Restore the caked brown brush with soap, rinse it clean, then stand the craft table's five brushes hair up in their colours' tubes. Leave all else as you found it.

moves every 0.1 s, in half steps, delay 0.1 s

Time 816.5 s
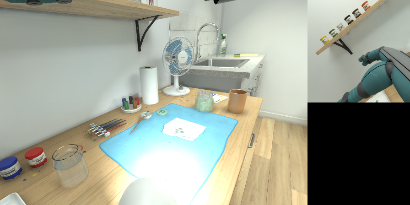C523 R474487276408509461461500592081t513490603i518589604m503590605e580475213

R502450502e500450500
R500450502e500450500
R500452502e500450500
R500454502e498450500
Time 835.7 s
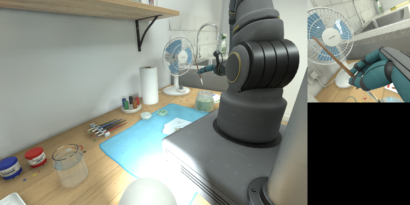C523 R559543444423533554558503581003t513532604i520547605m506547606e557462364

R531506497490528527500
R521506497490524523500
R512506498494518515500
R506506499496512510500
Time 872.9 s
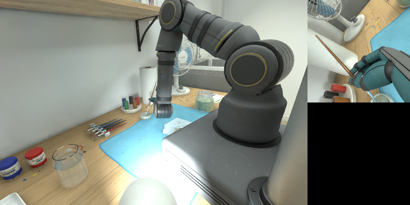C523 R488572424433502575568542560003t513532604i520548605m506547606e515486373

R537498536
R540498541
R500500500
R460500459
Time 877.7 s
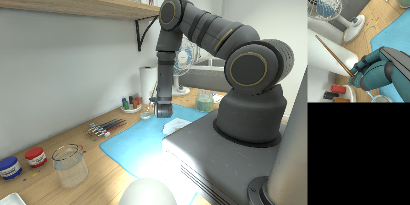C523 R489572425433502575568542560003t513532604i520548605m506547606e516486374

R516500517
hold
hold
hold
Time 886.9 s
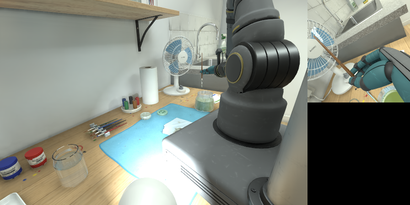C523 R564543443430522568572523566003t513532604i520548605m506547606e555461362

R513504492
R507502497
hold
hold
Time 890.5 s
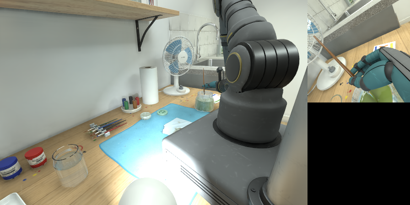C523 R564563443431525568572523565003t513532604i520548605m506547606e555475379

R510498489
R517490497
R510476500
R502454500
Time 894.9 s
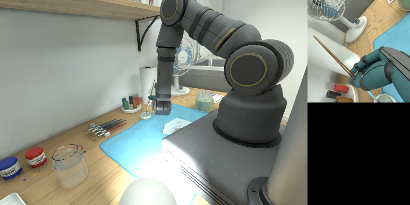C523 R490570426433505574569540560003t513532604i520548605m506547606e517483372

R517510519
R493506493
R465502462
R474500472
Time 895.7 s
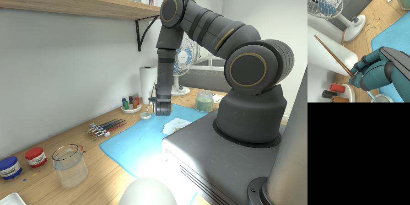C523 R491571428433506574569541560003t513532604i520548605m506547606e517484373

R462498458
R467500463
R504500503
R534500540
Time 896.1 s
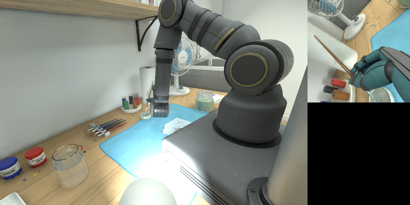C523 R488571424433506574569541560003t513532604i520548605m506547606e516484372

R538500542
R500498500
R462500458
R467500463
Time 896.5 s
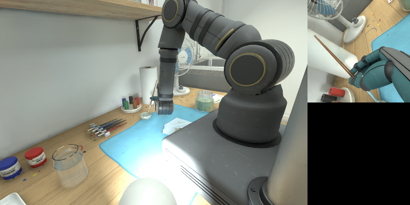C523 R489571426433506574569541560003t513532604i520548605m506547606e517484373

R502500502
R534500540
R538498542
R504500503
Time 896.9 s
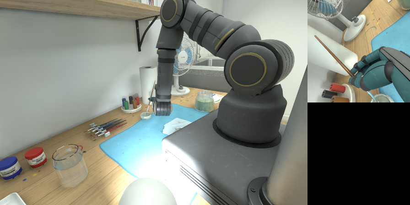C523 R492571429433506574569541560003t513532604i520548605m506547606e518484374

R467498463
R469500465
R498500498
R516500517
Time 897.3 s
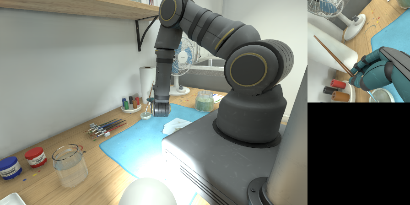C523 R488571425433506574569541560003t513532604i520548605m506547606e516484373

hold
hold
hold
R514502516
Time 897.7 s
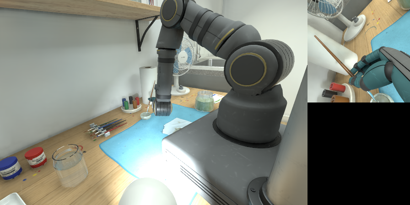C523 R490571426433506574569541560003t513532604i520548605m506547606e517484373

R519504521e501504504
R497504495
R465502462
R474500472
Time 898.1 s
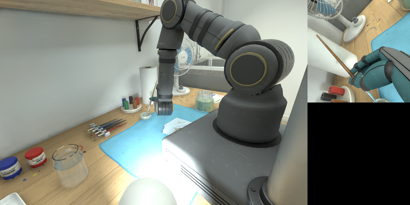C523 R489572426433506574569541560003t513532604i520548605m506547606e516484373

R505500507
R536500540
R538500542
R500500500
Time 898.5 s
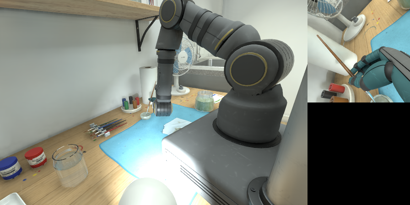C523 R491572428433506574569541559003t513532604i520548605m506547606e516484373

R462500458
R467500463
R502500502
R535500538
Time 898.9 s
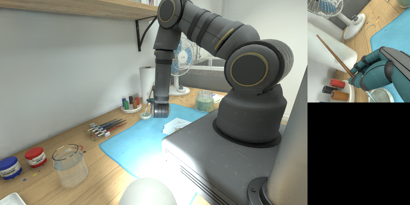C523 R488572425433506574569541560003t513532604i520548605m506547606e515485372

R538500542
R500498500
R464498458
R467500463
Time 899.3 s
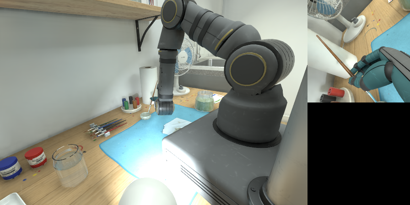C523 R490572426433506574569541560003t513532604i520548605m506547606e516484373

R502500502
R534500540
R538500542
R500500500
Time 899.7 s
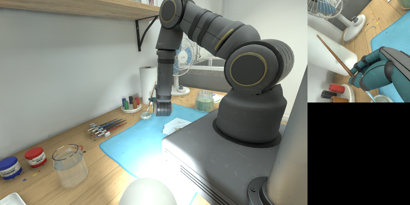C523 R492572429433506574569541560003t513532604i520548605m506547606e517484374

R464500458
R467500463
R502500502
R534500540
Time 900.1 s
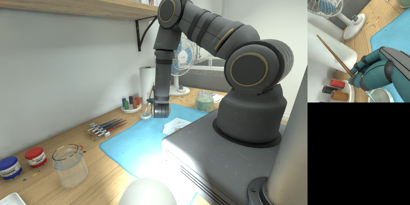C523 R488572425433506574569541560003t513532604i520548605m506547606e515485372

R538498542
R500498500
R462498458
R467500463
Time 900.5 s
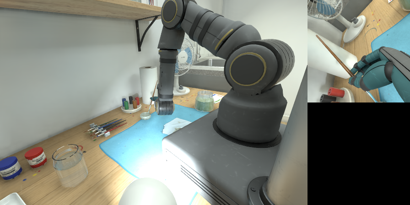C523 R490572426433506574569541560003t513532604i520548605m506547606e516484373

R502500502
R535500538
R538500542
R500500500
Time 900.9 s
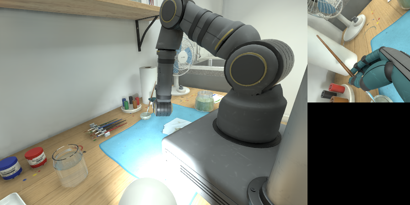C523 R492572429433506574569541560003t513532604i520548605m506547606e517484374

R464500458
R467500463
R502500502
R534500540
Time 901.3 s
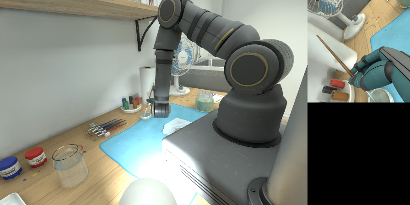C523 R488572425433506574569541560003t513532604i520548605m506547606e516485373

R538500542
R500498500
R462498458
R467500463
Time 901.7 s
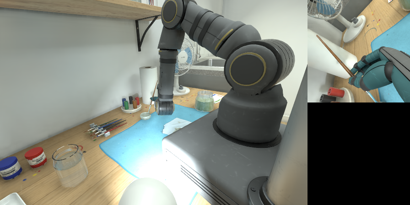C523 R490572426433506574569541560003t513532604i520548605m506547606e516484373

R504500503
R534500540
R538500542
R500500500
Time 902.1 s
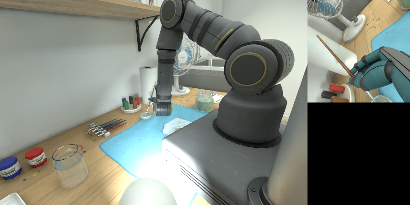C523 R492572429433506574569541560003t513532604i520548605m506547606e518484374

R462500458
R467500463
R502500502
R535500538
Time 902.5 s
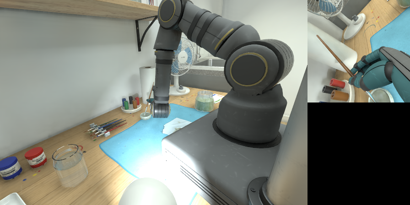C523 R488572425433506574569541560003t513532604i520548605m506547606e516485373

R538498542
R500498500
R464498458e475502480
R467500463
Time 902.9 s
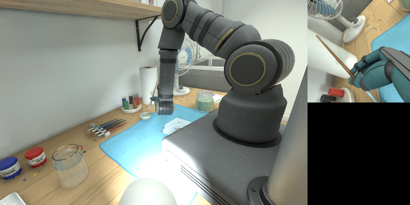C523 R491572428433506574569541560003t513532604i520548605m506547606e518484374

R502500502
R534500540
R538500542
R504500503
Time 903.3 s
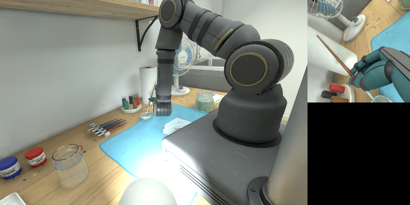C523 R492572429433506574569541560003t513532604i520548605m506547606e517484374

R467500463
R469500467
R496500497
R516500517
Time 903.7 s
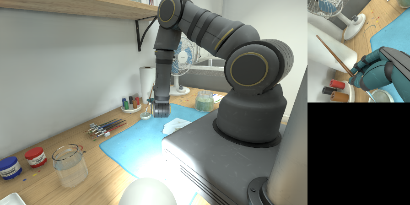C523 R488572425433506574569541560003t513532604i520548605m506547606e515484372

hold
hold
hold
R514500512504500503500
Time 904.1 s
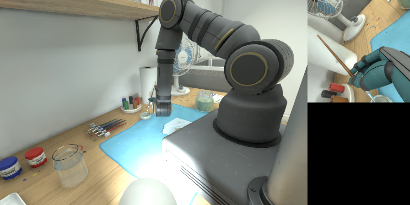C523 R490572426433506574569541560003t513532604i520548605m506547606e516484373

R520500517505502505500
R497500493505502505500
R465500462
R474500472
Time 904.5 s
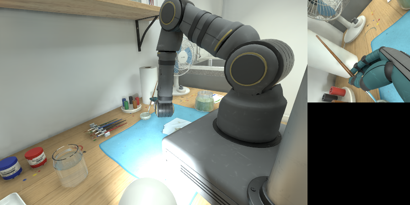C523 R491572427433502575569541560003t513532604i520548605m506547606e516486374

R505500507
R537500538
R540500541
R500500500
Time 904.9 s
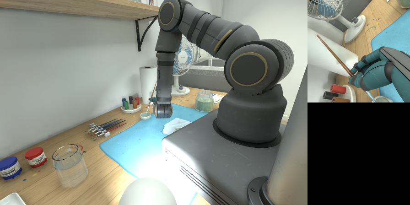C523 R492572428433502575569541560003t513532604i520548605m506547606e516486374

R462500460
R465500464
R502500502
R537498538
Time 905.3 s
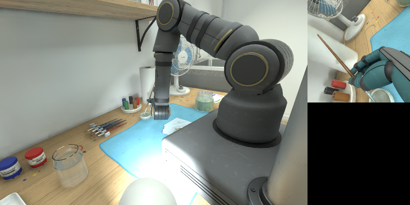C523 R489572424433502575569541560003t513532604i520548605m506547606e515486373

R540498541
R500500498
R462500460
R465500464
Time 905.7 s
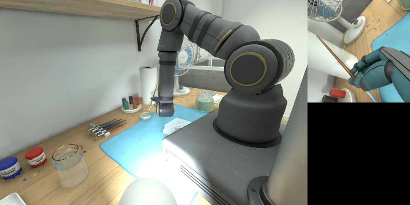C523 R490572426433502575569541560003t513532604i520548605m506547606e515486373

R502500502
R535500538
R540500541
R500500500
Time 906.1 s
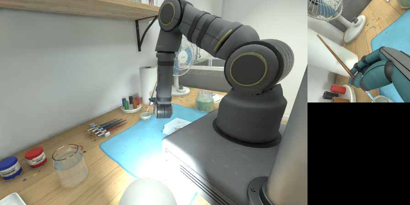C523 R492572428433502575569541560003t513532604i520548605m506547606e517486374

R462500460
R465500464
R502500502
R537498538
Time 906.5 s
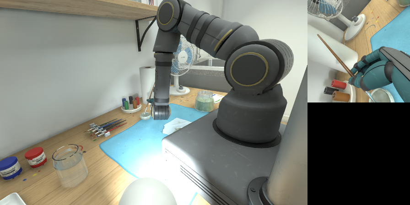C523 R489572424433502575569541560003t513532604i520548605m506547606e515486373

R540498541
R500500500
R462500460
R465500464
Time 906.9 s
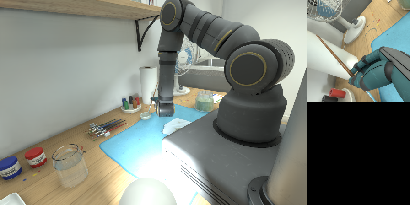C523 R492572428433502574569541560003t513532604i520548605m506547606e517486375

R502500502
R535500536
R540500541
R500498500
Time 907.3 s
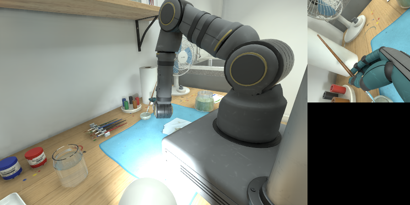C523 R492572428433502575569541560003t513532604i520548605m506547606e517486375

R462500460
R465500464
R502500502
R537498538
